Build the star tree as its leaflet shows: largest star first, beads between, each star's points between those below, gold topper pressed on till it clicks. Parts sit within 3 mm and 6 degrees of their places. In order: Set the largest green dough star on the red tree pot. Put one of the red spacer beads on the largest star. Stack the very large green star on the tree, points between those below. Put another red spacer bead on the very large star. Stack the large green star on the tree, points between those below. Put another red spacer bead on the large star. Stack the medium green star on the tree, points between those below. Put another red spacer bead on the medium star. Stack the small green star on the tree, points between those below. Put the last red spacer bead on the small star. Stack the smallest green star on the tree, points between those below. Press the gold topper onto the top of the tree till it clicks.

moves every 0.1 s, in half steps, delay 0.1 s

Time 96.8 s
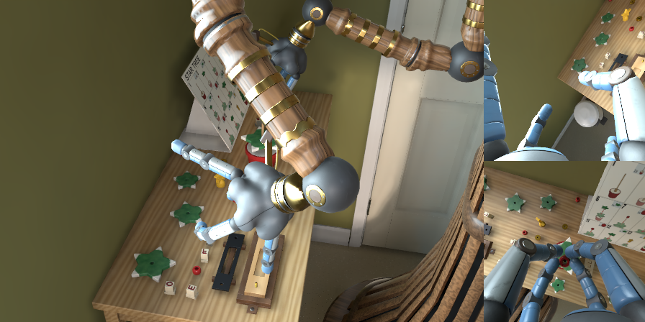C538 R513695589449586497556536575020t500483675i515500674m505522676r479496676e648659566 L486668434440563550557491581075t500547679i645500658m500453679r355500659e482556462

R503508500
R503504500
hold
hold
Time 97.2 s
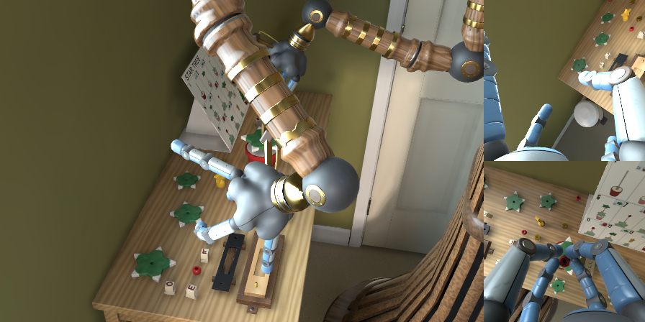C538 R513697589449586497556536575020t500483675i515500674m505522676r479496676e648659566 L486668434440563550557491581075t500547679i645500658m500453679r355500659e482556462

R503510500
R503524500
R504536502
R503544503
R501548501
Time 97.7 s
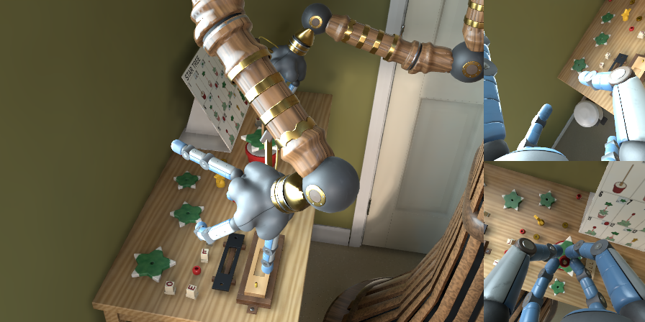C538 R513703589449586497556536575020t500483675i515500674m505522676r479496676e649659565 L486668434440563550557491581075t500547679i645500658m500453679r355500659e482556462

R503548500
R504546502
R504546502
R503546500
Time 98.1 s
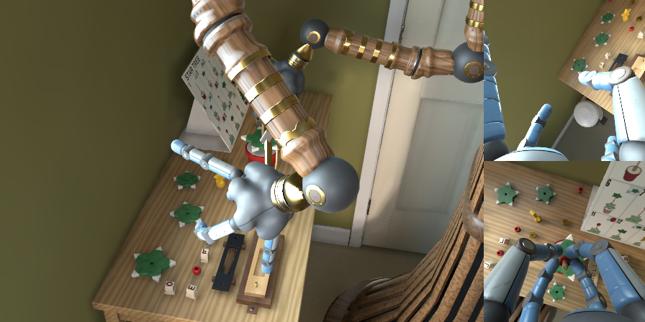C538 R513712589449586497556536575020t500483675i515500674m505522676r479496676e650659565 L486668434440563550557491581075t500547679i645500658m500453679r355500659e482556462

R503548500
R504548502
R504544502
R503536500
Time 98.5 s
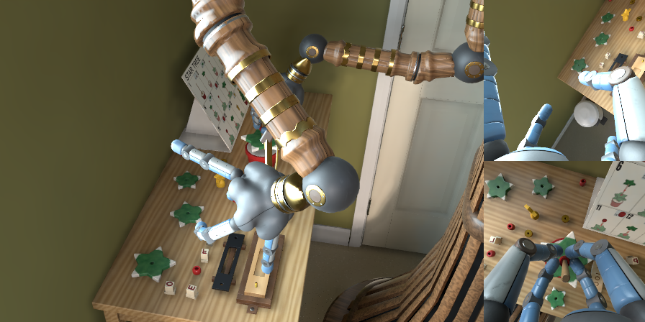C538 R513725589449586497556536575020t500483675i515500674m505522676r479496676e650659564 L486668434440563550557491581075t500547679i645500658m500453679r355500659e482556462

R501524501
R504512502
hold
hold
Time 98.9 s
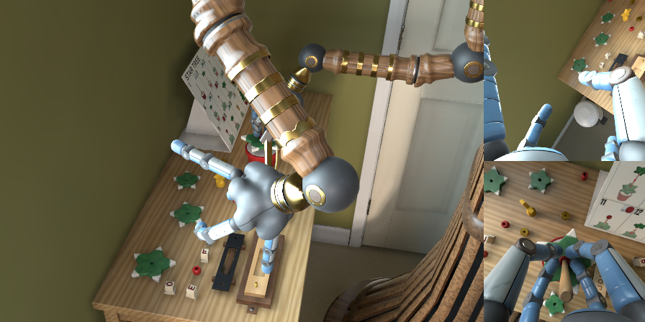C538 R513729589449586497556536575020t500483675i515500674m505522676r479496676e650659565 L486668434440563550557491581075t500547679i645500658m500453679r355500659e482556462

hold
R500498500t500498501i502500501m496496498r504504498
R499496501t500490502i511500503m496504500r495504500
R499494501t500482504i520500505m496513502r486504502
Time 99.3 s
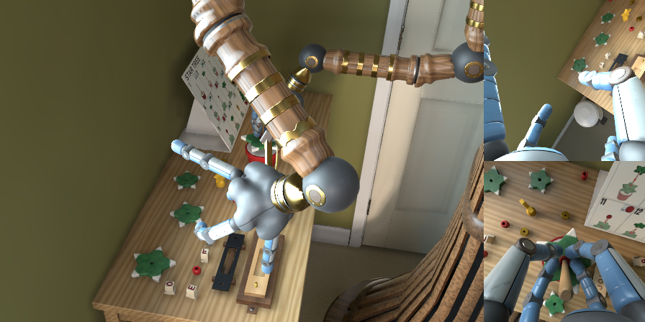C538 R513729589449586497556536575020t500482675i516500674m505522676r479496676e650659565 L486668434440563550557491581075t500547679i645500658m500453679r355500659e482556462

R499494501t500481503i521500504m496516502r484503502
R500494500m497514503r485502503
R500492500m499507501r492500501
R503492500m499504501r495501501
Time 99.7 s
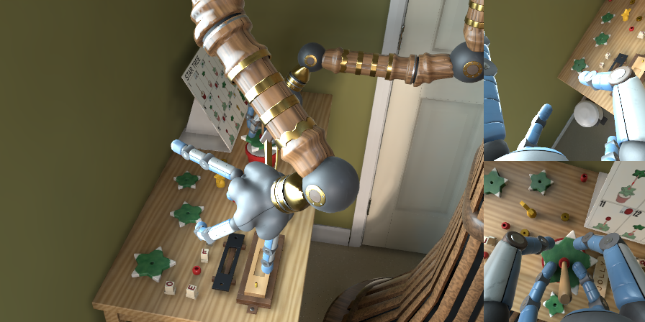C538 R512728589449586497556536575056t500462679i537500678m500538678r463500678e649659565 L486668434440563550557491581075t500547679i645500658m500453679r355500659e482556462

R503490500
Rm500500501r500501500
R501496501m500499500r501500500
hold
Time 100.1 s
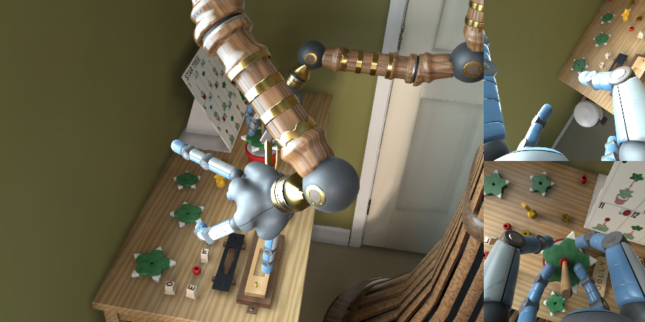C538 R512727589449586497556536575059t500461679i539500679m500540679r460501679e649659565 L486668434440563550557491581075t500547679i645500658m500453679r355500659e482556462

hold
R503484500t500503500i498500500m500497500r503499500 L495490507
R503466500t500503499i496500499m500495499r504500499 L488484516497502500500
R504440502t500511496i484500494m500483494r517500494 L471494534490510498500
R503416503t500501500i499500500m500499500r501500500 L455510549485520495500e504474582
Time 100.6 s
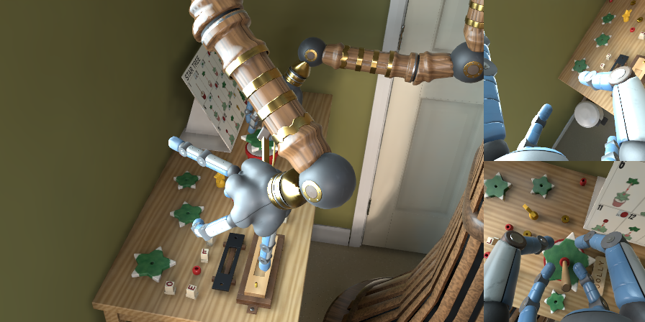C538 R512723589449586497556536575054t500463679i537500678m500537679r463500679e649659565 L484666435440563550558491581075t500547679i645500658m500453679r355500659e482554464

R501400501t500507498i490500497m500490496r511500496 L445526555480526496500e508480592
R503396503t500496502i506500503m500507503r494500503 L445536555478528496500e513494593
R512406519503502500500 L449542551476528494500e520512600
R522420542506502500500t500496502i506500503 L452544548476526494500e535548619
